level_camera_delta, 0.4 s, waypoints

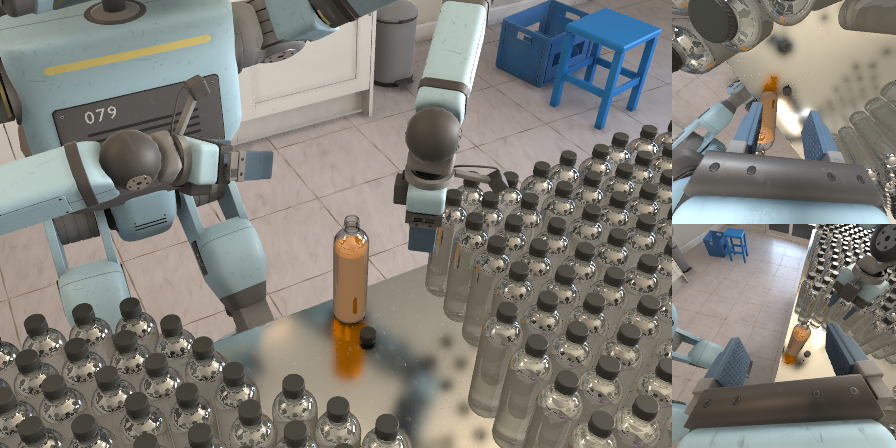R -132 595 851, 74 38 56, 67 -28 -69, 94. L 137 714 832, 0 100 0, -18 0 -98, 50. Camera 951, 0 64 76, 100 -1 0

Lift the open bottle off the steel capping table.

R557566518532543485500 L470548459500470501500
